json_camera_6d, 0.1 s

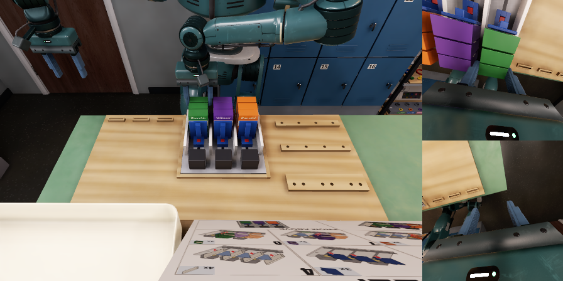R -402 -195 702, 1 64 77, -100 -3 3, 62. L -36 -120 737, 1 64 76, -100 0 1, 55. Base. Camera 1447, -1 -65 -76
{"right": {"position": [-0.402, -0.195, 0.702], "rotation": [-0.037, 0.768, -0.639, -0.999, -0.025, 0.028], "gripper": 0.062}, "left": {"position": [-0.036, -0.120, 0.737], "rotation": [-0.009, 0.765, -0.644, -1.000, -0.001, 0.013], "gripper": 0.055}, "base": [0.000, 0.000, 0.000]}

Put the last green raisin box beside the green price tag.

{"right": {"position": [-0.402, -0.195, 0.702], "rotation": [-0.037, 0.768, -0.639, -0.999, -0.025, 0.028], "gripper": 0.062}, "left": {"position": [-0.036, -0.120, 0.736], "rotation": [-0.009, 0.765, -0.644, -1.000, 0.000, 0.013], "gripper": 0.070}, "base": [0.000, 0.000, 0.000]}
